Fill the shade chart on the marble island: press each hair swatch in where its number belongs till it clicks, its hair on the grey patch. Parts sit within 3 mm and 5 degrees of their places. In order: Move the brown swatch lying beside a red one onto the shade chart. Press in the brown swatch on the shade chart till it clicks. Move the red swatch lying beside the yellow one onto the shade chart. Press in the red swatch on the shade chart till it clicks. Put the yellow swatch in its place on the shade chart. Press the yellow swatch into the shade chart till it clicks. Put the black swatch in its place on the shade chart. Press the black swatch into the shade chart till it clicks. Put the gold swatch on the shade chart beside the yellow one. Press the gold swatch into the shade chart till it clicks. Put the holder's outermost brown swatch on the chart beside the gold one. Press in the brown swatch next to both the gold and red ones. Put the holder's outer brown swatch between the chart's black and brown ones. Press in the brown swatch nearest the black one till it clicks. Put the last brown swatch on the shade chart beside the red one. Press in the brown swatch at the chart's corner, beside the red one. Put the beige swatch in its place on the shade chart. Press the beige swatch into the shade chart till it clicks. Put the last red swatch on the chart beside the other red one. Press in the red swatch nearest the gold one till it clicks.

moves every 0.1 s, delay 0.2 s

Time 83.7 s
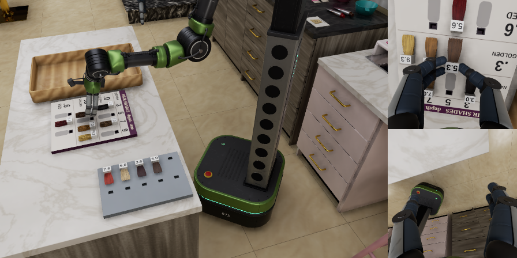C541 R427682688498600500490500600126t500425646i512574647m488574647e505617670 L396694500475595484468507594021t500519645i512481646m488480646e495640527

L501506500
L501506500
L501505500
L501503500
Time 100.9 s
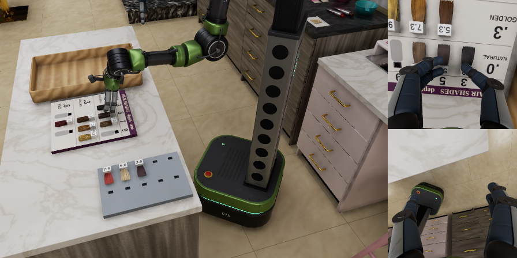C541 R427682688498600500490500600126t500425646i512574647m488574647e504617670 L411695510472595489471503596032t500525645i512476647m488477644e510644534

L503485497503497501500
L504477490502493501500
L508471481501486502500m500500499
L513474475501481501500m500501498
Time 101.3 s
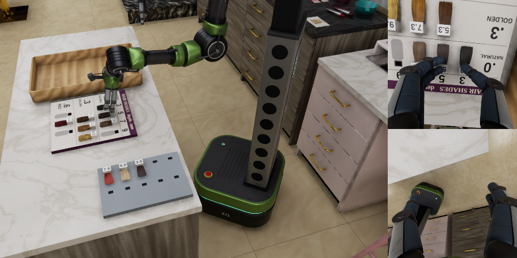C541 R427683689498600500490500600126t500425646i512574647m488574647e504617670 L411693510473596490470501595032t500525645i512476647m488475649e510644534

L515481469501478501500m500501498
L515486466501477501500
L514491464501477501500m500500499
L515494464501477501500
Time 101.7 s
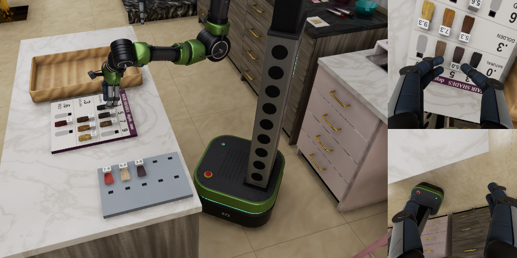C541 R427682688498600500490500600126t500425646i512574647m488574647e505618670 L415684500475596485449499586032t500525645i512476647m488476647e513644534

L517497463501477501500
L518498464501477502500
L519499464501478502500
L519499465501478502500
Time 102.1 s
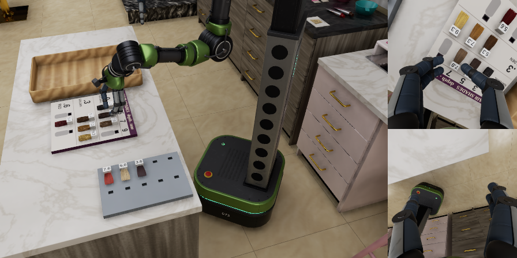C541 R426682688498600500490500600126t500425646i512574647m488574647e505617670 L419682489478596481429498570032t500525645i512476647m488476647e515645534

L519499465501477501500
L519500466501477500500
L519500466500477499500
L519500467499477498500
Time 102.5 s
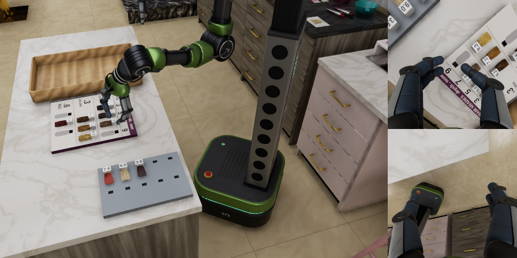C541 R427682688498600500490500600126t500425646i512574647m488574647e505617670 L427682474483596477411495545032t500525645i512476647m488476647e517645535

L519499468499477497500
L519499469498478496500
L519500470498478496500
L519501470498478496500
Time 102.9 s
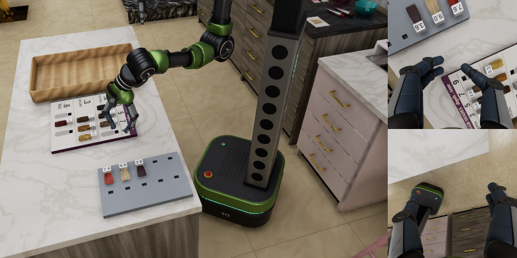C541 R427682688498600500490500600126t500425646i512574647m488574647e505617670 L433682462492596473402497518032t500525645i512476647m488476647e516645533

L520502470499477496500
L520503470499478496500
L520505472499479497500
L520508474499482497500
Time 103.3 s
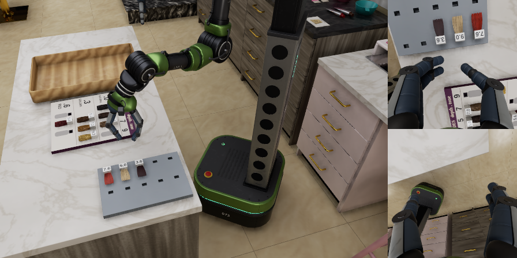C541 R427682688498600500490500600126t500425646i512574647m488574647e505617670 L440683451505596472400502491032t500525645i512476647m488476647e514644531

L519512476499488498500
L517517480500494499500
L512517486
L507514492
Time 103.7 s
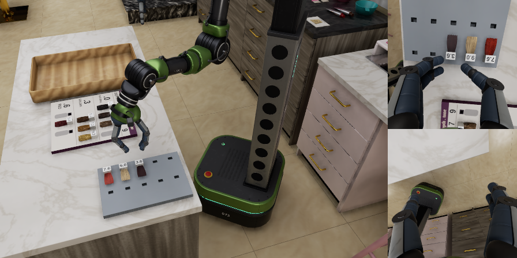C541 R427682688498600500490500600126t500425646i512574647m488574647e505617670 L446686442513595473404505471032t500525645i512476647m488476647e512644527

L504510497
L502506500
L501503501
L501501501
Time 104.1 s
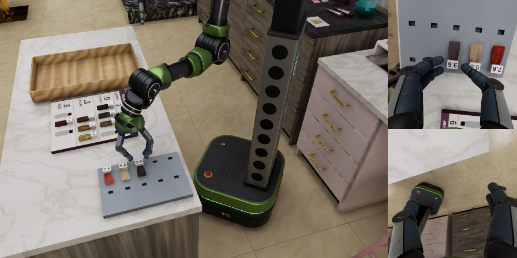C541 R427682688498600500490500600126t500425646i512574647m488574647e505617670 L449691439514595473405505470032t500525645i512476647m488476647e512643526

hold
L501500500
hold
hold
hold
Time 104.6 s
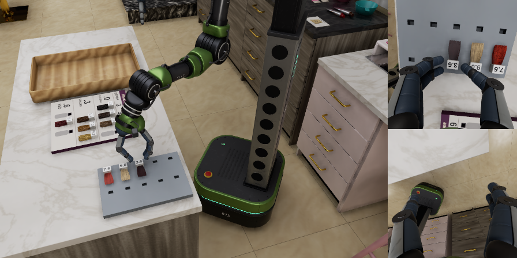C541 R427682688498600500490500600126t500425646i512574647m488574647e505617670 L449692439514595473405505470032t500525645i512476647m488476647e512644527

L501507500
L501514500
L502518501
L502515501
L502510501
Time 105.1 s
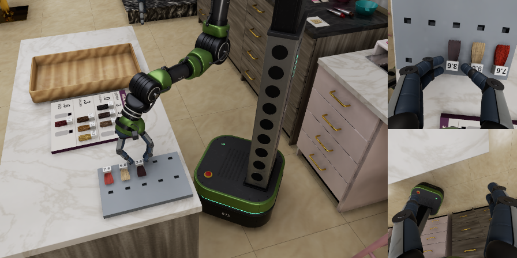C541 R427682688498600500490500600126t500425646i512574647m488574647e505617670 L449695439514595473405505470032t500525645i512476647m488476647e512644526

hold
hold
Lt500496500i500504500m500504500
Lt500495500i500505500
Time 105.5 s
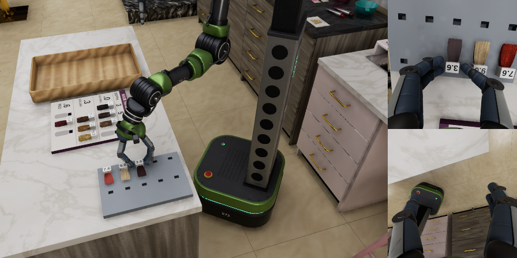C541 R427682688498600500490500600126t500425646i512574647m488574647e505617670 L449699439514595473405505470032t500525645i512476647m488476646e512644527

Lt500495500m500504500
Lt500496500i500505500m500504500
Lt500499500m500504500
Lt500497499i500502499m500501500
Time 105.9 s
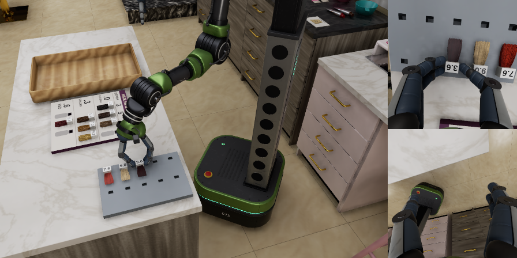C541 R427682688498600500490500600126t500425646i512574647m488574647e504617670 L449699439514595473405505470025t500521646i512480647m488478646e512644527

Lt500493497i500505498m500504499
Lt500488496i500508497m500508498
L501500500t500487495i500510497m500509497
L501495500m500510497
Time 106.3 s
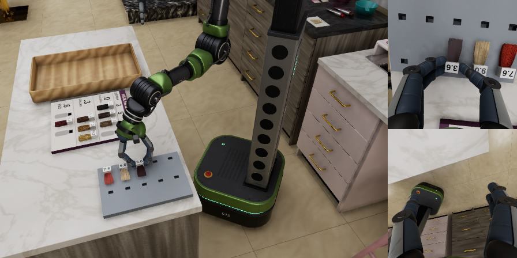C541 R427682688498600500490500600126t500425646i512574647m488574647e504617670 L449699439514595473405505471022t500519645i512480647m488479646e512644527

L501489500t500489496i500511496
L501480500t500493498i500508498m500506499
L501476501
L501481501
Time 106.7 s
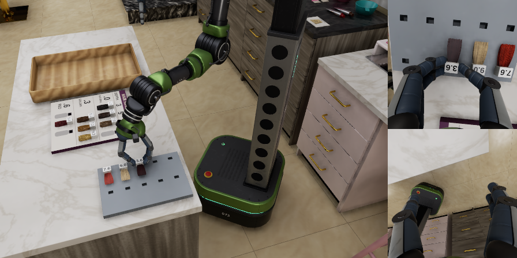C541 R427682688498600500490500600126t500425646i512574647m488574647e504617670 L449697439514595473405505471021t500518645i512481646m488480646e512644527

Lm500506498
L501496500
hold
hold
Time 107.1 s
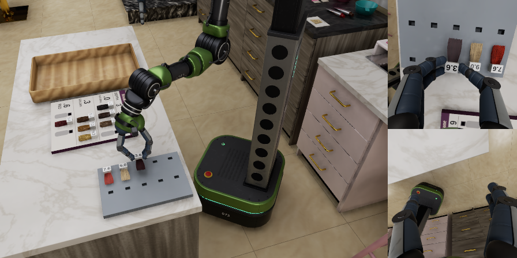C541 R427682688498600500490500600126t500425646i512574647m488574647e505617670 L449691439514595473405505470021t500519645i512481647m488480646e512644526

L497490504500501500500
L492481509500504500500
L484477516500510501500
L477480522500516502500
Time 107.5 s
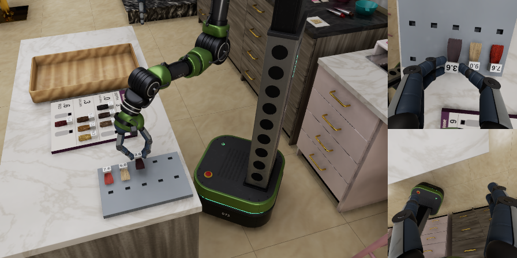C541 R427682688498600500490500600126t500425646i512574647m488574647e505617670 L448689440514595473404505471021t500519645i512481647m488480646e512644526

L472486527500520503500
L470490530501522504500
L469494530501523505500
L469496530502523506500t500492497i500508497m500507498
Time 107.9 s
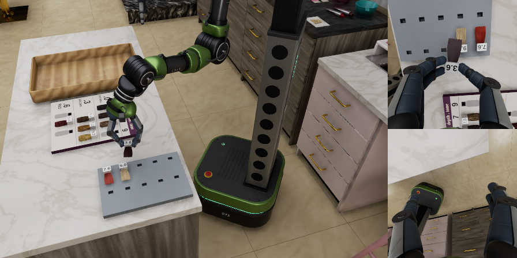C541 R427682688498600500490500600126t500425646i512574647m488574647e505617670 L439683447506595471401503490021t500519645i512481647m488480646e512644528

L469498530502523506500m500506498
L469499530502523505500t500491497i500509497m500507498
L468499530501523504500t500492498i500508498m500506499
L466499531500523503500
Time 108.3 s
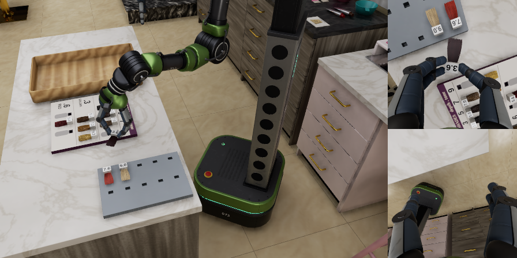C541 R427682688498600500490500600126t500425646i512574647m488574647e505617670 L429682457494596472401498515021t500519645i512481646m488480646e511644529

L465499532500523502500m500506498
L464499533499523500500
L464499533498523499500
L463499534497523498500
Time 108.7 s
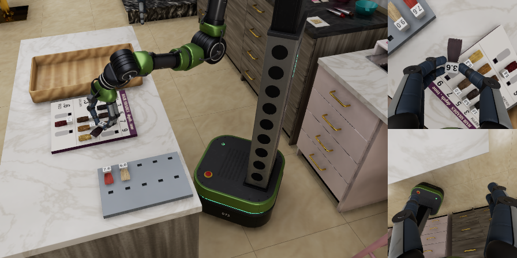C541 R427682688498600500490500600126t500425646i512574647m488574647e505617670 L415682469482596477411494545021t500519645i512481647m488480646e508643528

L464499534497523497500
L463499534496523496500
L463499534496523496500
L463499535496523497500
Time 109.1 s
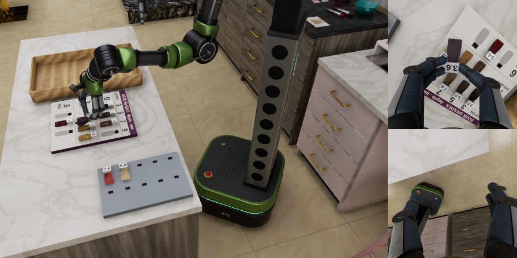C541 R427682688498600500490500600126t500425646i512574647m488574647e505617670 L401682482479595478427499568021t500519645i512481647m488480646e501641526

L464500534497523498500
L464501533498522499500
L466504532499520499500
L468507530499517499500
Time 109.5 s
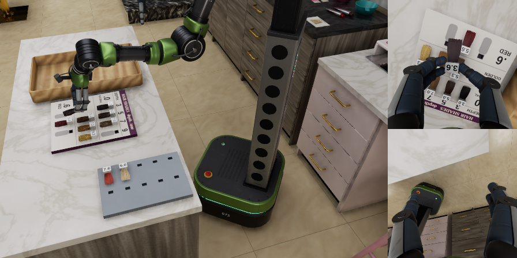C541 R427682688498600500490500600126t500425646i512574647m488574647e505617670 L388682494477595480449506586021t500519645i512481647m488480646e490638525

L473512526500511500500
L478516521i500508497
L486516514
L493514508
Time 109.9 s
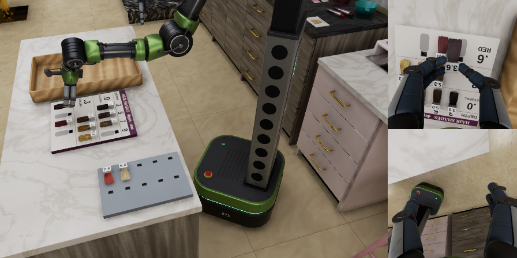C541 R426682688498600500490500600126t500425646i512574647m488574647e505617670 L376686504474595483466507594021t500519645i512481647m488480646e479633525

L498509503
L501506501
L502503501
L502502500
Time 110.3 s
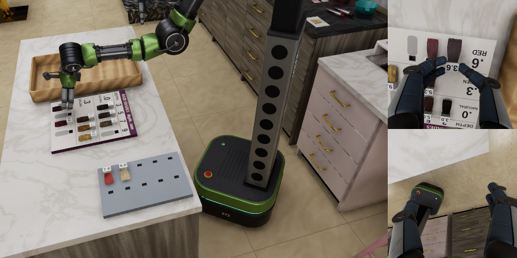C541 R427682688498600500490500600126t500425646i512574647m488574647e505618670 L373691507474595484467507594021t500519645i512481646m488480646e476631525

hold
L501499500
hold
hold
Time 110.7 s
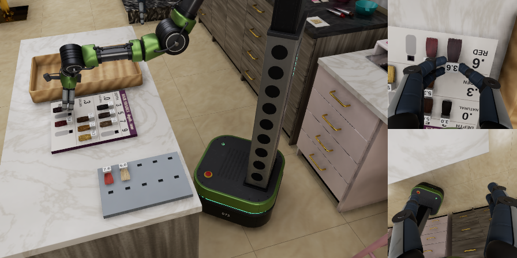C541 R427682688498600500490500600126t500425646i512574647m488574647e505618670 L373692507474595484467507594021t500519645i512481646m488480646e476632525

hold
L502504500500501500500
L502509499501502500500
L502511499
L501510499
L501508500
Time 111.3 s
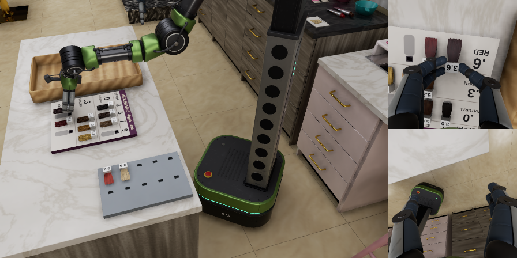C541 R427682688498600500490500600126t500425646i512574647m488574647e505618670 L373694507474595485468506595021t500519645i512481646m488480646e476631525

L501506501500500501500
L501505501
L502505501
L502503500
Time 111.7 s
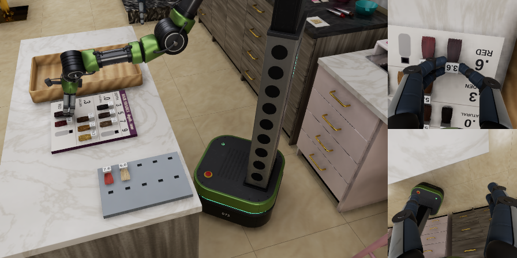C541 R427682688498600500490500600126t500425646i512574647m488574647e505618670 L373697506473595485468506595021t500519645i512481646m488480646e475631524

hold
Lt500491497
Lt500490496i500508497m500507498
Lt500488496i500509497
Lt500491497i500508498m500506498
Lt500497499i500503499m500502499
Lt500501500i500499500m500499500
Lt500503500i500498500m500498500
Lt500504500i500497500m500497500
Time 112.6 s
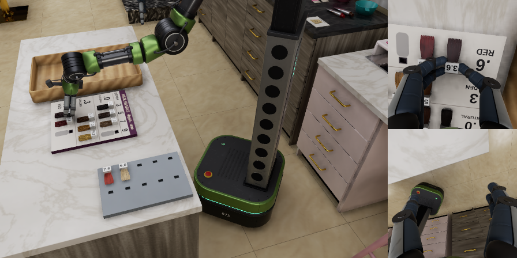C541 R427682688498600500490500600126t500425646i512574647m488574647e505617670 L373698506473595485468506595022t500519645i512481646m488480646e476631524

Li500497500m500497500
Lm500497500
Lt500502500m500497500
L501497500m500497500
L501490500m500499500
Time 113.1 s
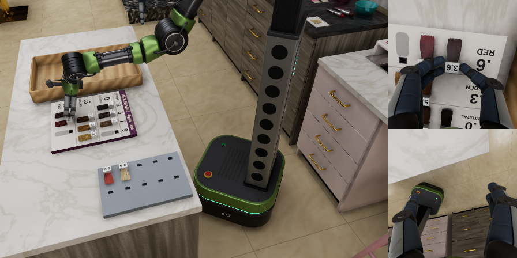C541 R427682688498600500490500600126t500425646i512574647m488574647e505617670 L373699506473595485468506595029t500523645i512477646m488477646e476631524

L500482501t500502500m500501500
L497482506501501500500t500501500
L493488510503502501500i500499500m500501501
L491495513504502501500
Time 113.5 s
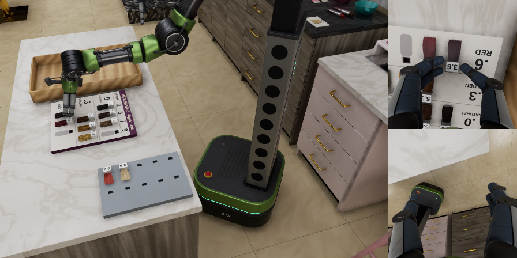C541 R426682688498600500490500600126t500425646i512574647m488574647e505618670 L373695506473595485468506595032t500525645i512477646m488475646e476631524

L491500512504502501500
L494505509503502501500
L498509504
L501511502
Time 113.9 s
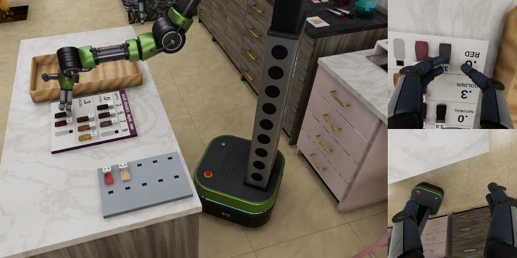C541 R427682688498600500490500600126t500425646i512574647m488574647e505618670 L370694511472595490470501596032t500525645i512476647m488476647e473630524

L502515501
L501518501
L501520502
L502519502m500498504
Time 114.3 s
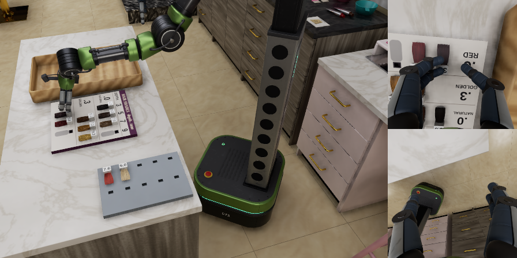C541 R427682688498600500490500600126t500425646i512574647m488574647e505617670 L369695511471595490471501596031t500525645i512476647m488477644e472628524

L502518502502500500500
Lm500497506
Lm500497507
Lm500496507
L502516502m500496507
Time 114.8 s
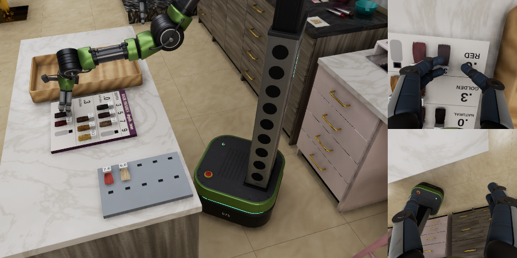C541 R427682688498600500490500600126t500425646i512574647m488574647e504617670 L369695511471595489471502596031t500525645i512476647m488477643e471628524

L502506502m500495507
L503495501m500497505
L506483496503497501500t500497499i500503499m500499501
L511473489502493501500t500500501i500501500m500500499
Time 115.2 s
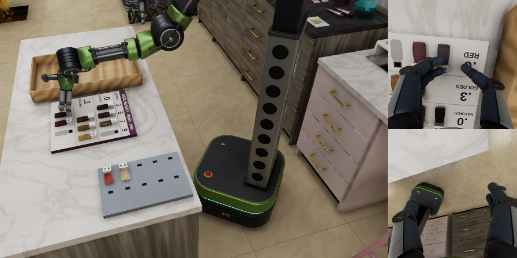C541 R427682689498600500490500600126t500425646i512574647m488574647e504617670 L369695511472595489471502596032t500525645i512476647m488476646e471628524

L520467480501487502500
L529471473501481501500t500501501i500499501
L534480468501478502500m500501500
L534487465501477502500
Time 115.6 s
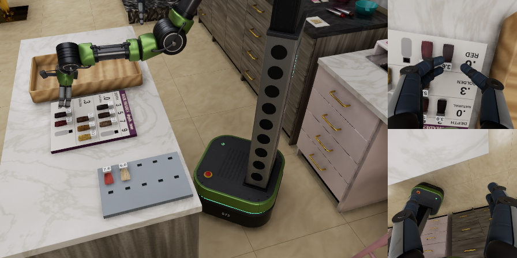C541 R426683688498600500490500600126t500425646i512574647m488574647e505618670 L371688508472595489464500593031t500525646i512477646m488476647e476632525

L534494464502477502500
L533497463503477502500
L535499462503477502500
L535498462503477503500
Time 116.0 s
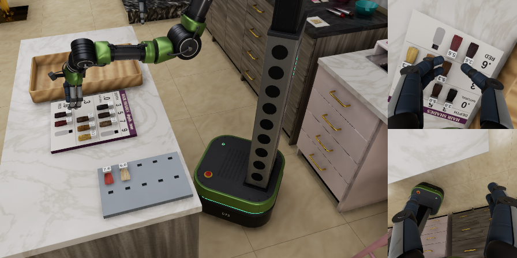C541 R427682688498600500490500600126t500425646i512574647m488574647e505617670 L383682496474595483440498580032t500525646i512476647m488476647e488637525

L536498463503477503500
L536499463503477502500
L535499463502477501500
L533500464501476499500
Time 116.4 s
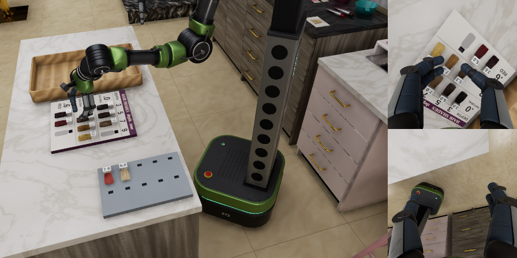C541 R426682688498600500490500600126t500425646i512574647m488574647e505617670 L395682482476595481420492560032t500525646i512476647m488477647e497640525

L532500465500476498500
L531499466499477497500
L531499467498477495500
L530499468498477494500
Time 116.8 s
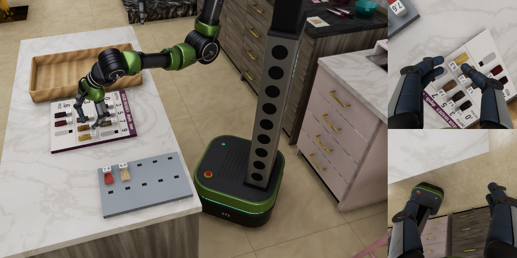C541 R427682688498600500490500600126t500425646i512574647m488574647e505617670 L407682469483596477406491534032t500525646i512476647m488477647e503642525

L530499468498477494500
L529500468498478494500
L529501468498478494500
L530503468498478494500
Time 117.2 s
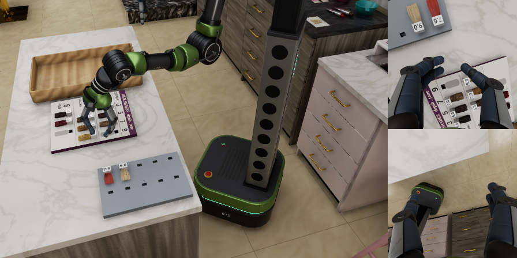C541 R427682688498600500490500600126t500425646i512574647m488574647e505617670 L418682457496596472400498507031t500525646i512476647m488477647e504642525

L530505468499479496500
L529508469499483497500
L526512472500489499500
L522517477
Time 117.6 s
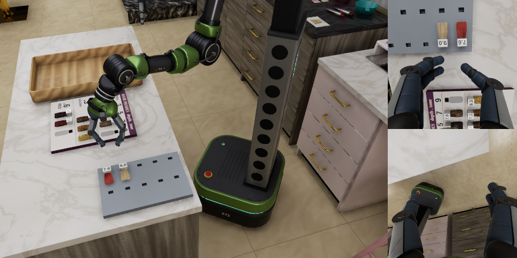C541 R427682688498600500490500600126t500425646i512574647m488574647e505617670 L428683445510595472402504480031t500525646i512476647m488477647e503641522

L515517486
L509515493
L504510498499500500500
L502507500
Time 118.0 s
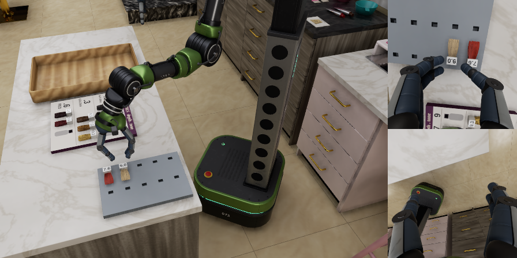C541 R427682688498600500490500600126t500425646i512574647m488574647e505617670 L436689436513595473405505470031t500525646i512476647m488477647e504641519

hold
L501502501
hold
hold
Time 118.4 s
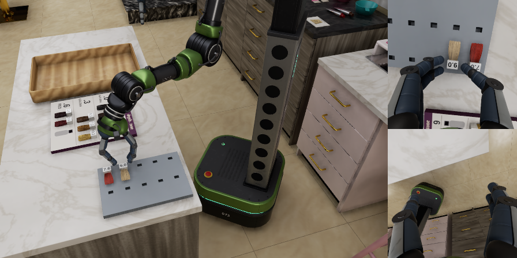C541 R427682688498600500490500600126t500425646i512574647m488574647e505617670 L436692435514595472405505470031t500525646i512476647m488477647e504641520

hold
L501507501
L502514501
L502518501
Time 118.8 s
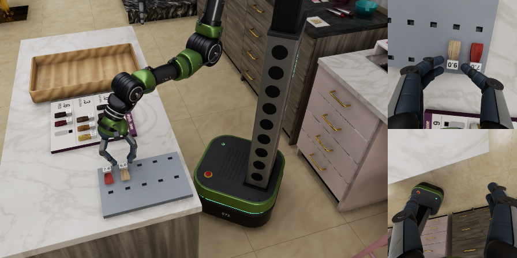C541 R427682688498600500490500600126t500425646i512574647m488574647e505617670 L436692435514595472405505470031t500525646i512476647m488477647e504641520

L502515500500501500500
L501509500
hold
L501501501
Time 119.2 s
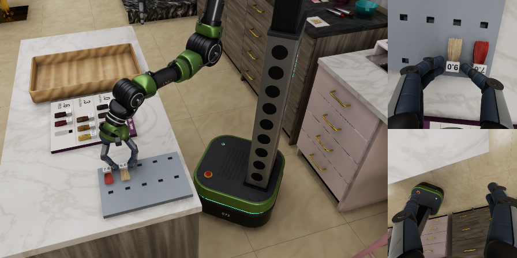C541 R427682688498600500490500600126t500425646i512574647m488574647e505617670 L436698436514595472404505471031t500525646i512476647m488477647e504641520

Lt500495500i500505500m500505500
Lt500494500i500506500
Lt500494500i500506500m500505500
Lt500498499i500502499m500502499
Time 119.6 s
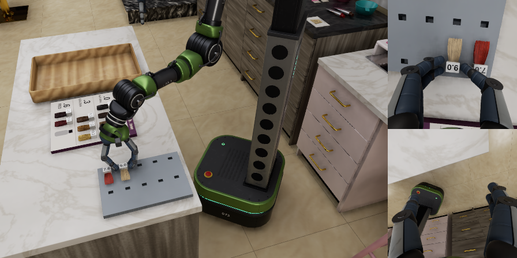C541 R427682688498600500490500600126t500425646i512574647m488574647e505617670 L436698436514595472404505471028t500523646i512478647m488477647e504641520

Lt500494498i500505498m500504499
Lt500489496i500508497m500507498
L501499500t500487495i500510497m500510498
L501495500i500511496m500510497
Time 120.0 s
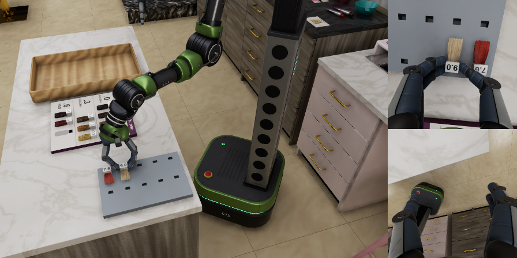C541 R427682688498600500490500600126t500425646i512574647m488574647e504617670 L436699436514595472404505471023t500520645i512481647m488479646e504641520

L501489500
L502480501t500491497i500510497m500508498
L502475501t500493498i500508498m500506499
L502480501
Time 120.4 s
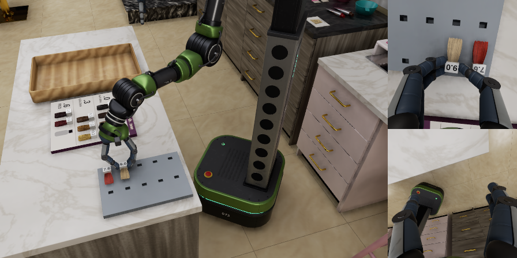C541 R426682688498600500490500600126t500425646i512574647m488574647e505617670 L436697435514595472404505471021t500518645i512481646m488480646e504641520

Lm500506498
Lt500492497
hold
hold
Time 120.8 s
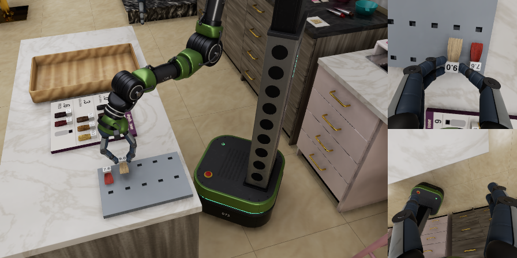C541 R427682688498600500490500600126t500425646i512574647m488574647e505617670 L437691436514595472404505471021t500519645i512481647m488480646e504641520

L500496502500504500500
L500493505500508500500
L499491510500513500500
L498492515500517500500
